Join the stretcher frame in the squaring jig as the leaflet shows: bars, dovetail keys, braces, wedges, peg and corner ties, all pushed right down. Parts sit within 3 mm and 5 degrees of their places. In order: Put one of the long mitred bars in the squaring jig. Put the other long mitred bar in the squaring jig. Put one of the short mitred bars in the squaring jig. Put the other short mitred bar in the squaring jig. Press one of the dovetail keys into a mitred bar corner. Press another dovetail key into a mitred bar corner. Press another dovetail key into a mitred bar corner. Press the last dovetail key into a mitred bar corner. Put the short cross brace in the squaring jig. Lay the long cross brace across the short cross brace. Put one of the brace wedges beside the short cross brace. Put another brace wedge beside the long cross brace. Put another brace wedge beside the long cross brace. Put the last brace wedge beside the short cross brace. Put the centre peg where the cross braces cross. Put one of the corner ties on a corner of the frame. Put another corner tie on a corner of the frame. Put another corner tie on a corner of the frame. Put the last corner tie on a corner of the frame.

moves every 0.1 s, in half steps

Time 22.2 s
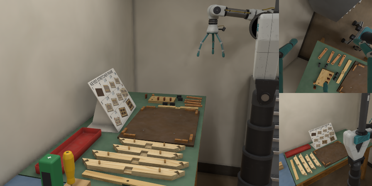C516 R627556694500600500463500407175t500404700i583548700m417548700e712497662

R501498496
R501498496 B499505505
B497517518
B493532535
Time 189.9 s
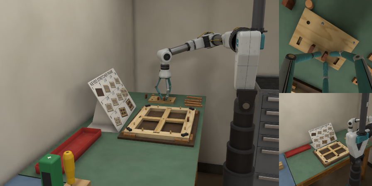C516 R544627675500600500596500473028t500480700i518511699m483510700e626531703

hold
Rt500503500i498498500m503498500
Rt500506500i496497500m505497500
hold
Rt500506500i496498500m505497500
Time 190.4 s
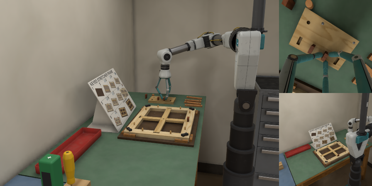C516 R545627675500600500596500473019t500485700i514508699m487508700e626531703

Rt500506500i496498500m505497500
Rt500501500i496498500m505497500
Rt500503499i498498499m503497499
Rt500508497i494495497m506494496
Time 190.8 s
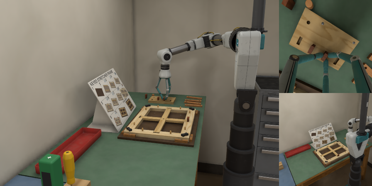C516 R545627675500600500596500473013t500486700i511507700m491507700e626531703

Rt500511496i493494497m507494496
R500496496t500511496
R502492496t500509497i496494498m504493498
R502488496i498493498m504492498
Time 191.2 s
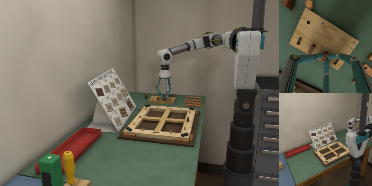C516 R544627675500600500596500473008t500488699i507507698m494507698e626531703

R502482498t500509497m503492498
R502474498
R502466498
R502452498
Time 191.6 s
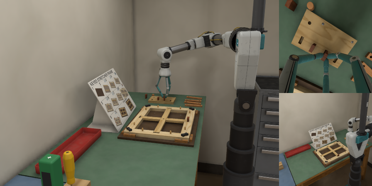C516 R544623675499600500596501473008t500488699i508506698m494506699e627530703

R502442498i499493499m502492498
R500444498
R500456496t500510497m501491498
R502474496
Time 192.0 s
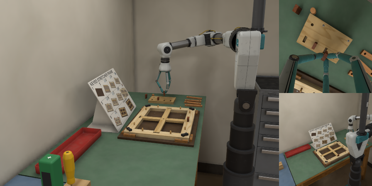C516 R544616675499600500596501473008t500487699i508506698m494506699e628528703

hold
hold
hold
hold
R497496482500496500500
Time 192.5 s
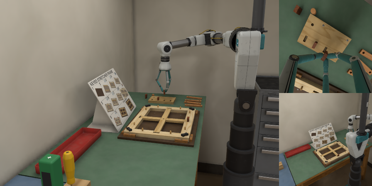C516 R545614675500600500596500473008t500487700i508506698m493505699e628528703

R494496462500490500500
R488498428500478500500
R485498401500470500500e449502488
R482498379500462500500e433498483
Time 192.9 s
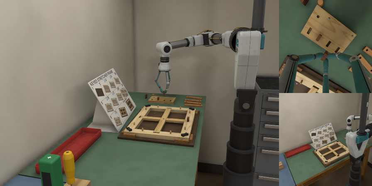C516 R543614666500600500598500483008t500487700i508506698m493505699e623528702

R479496365500458500500
R479498359500454502500
R479498357500454502500
R479498357500454502500
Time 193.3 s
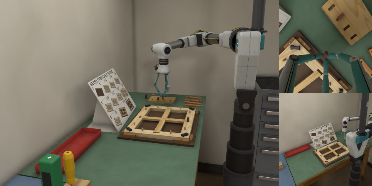C516 R539614643499600500600501508008t500487700i508506698m493505699e608528698

R479498357498454500500
R479498357498454500500e401504443
R479498357498454502500e403502437
R479496357500454502500
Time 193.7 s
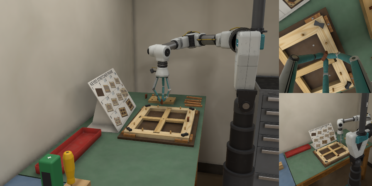C516 R535614622499600499595501531008t500487700i508506698m493505699e590529688

R479498357500454502500
R479498357498454502500
R479498359498454502500
R479498359498454502500
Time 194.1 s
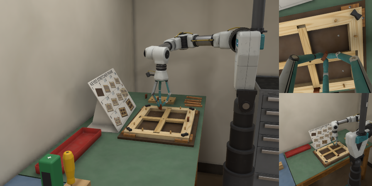C516 R531614595498600499581502558008t500487700i508506698m493505699e573530673

R479498359498454502500t500511496i500493499m501493499
R479498357498454502500e426502389
R479498357498456502500
R477498357498456502500
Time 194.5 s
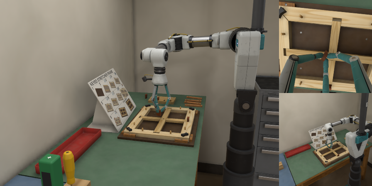C516 R527614574499600498565502576008t500487699i508505699m493505699e560531655

R477498359498454502500t500510497i494496497m507495497
R479498361498454502500
R481498365498456502500
R484506385498464502500i497494498m503493497
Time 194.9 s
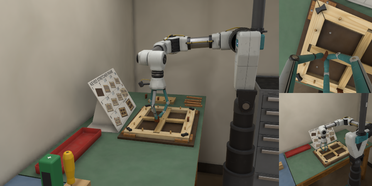C516 R523614548499600497540503592007t500488699i506506698m496506698e552532634

R487514409498472502500
R491526444500482502500
R497530470
R499524488
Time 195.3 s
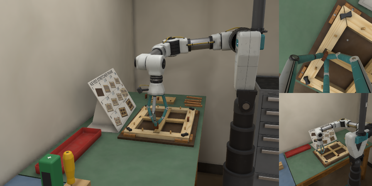C516 R521617536499600497527503596007t500488699i506506698m495506698e549534622

Rm503492498
hold
Ri498493499m502492499
Ri496495498m505494498
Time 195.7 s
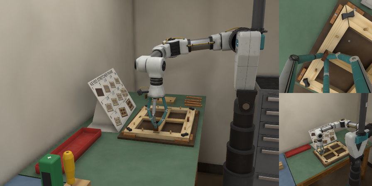C516 R521619536499600497527503596007t500488699i506506698m495506698e549535622

hold
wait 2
R502500500
hold
hold
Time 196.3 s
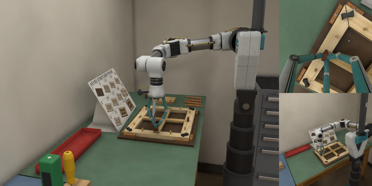C516 R521619536499600497527504596007t500488699i506506698m496506698e550535622

hold
R504504498500498498500
R506510498
R504516498
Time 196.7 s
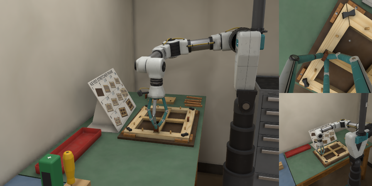C516 R521620536499600497527504596007t500488699i506506698m496506698e550536622

R502516498
hold
hold
hold
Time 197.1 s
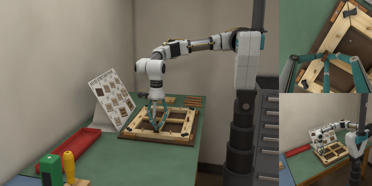C516 R521622536499600496526504596006t500488699i506506698m496506698e550537622

hold
R502496498498502502500m504493497
R502492498494502502500
R500488498492504502500
R500486500492504502500
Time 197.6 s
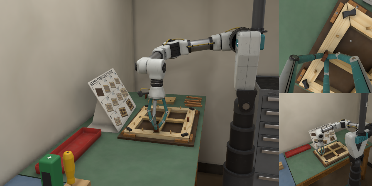C516 R521621536498600493528507596006t500488699i506506698m496506698e550537624

hold
hold
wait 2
R502504498498500502500
R504510498
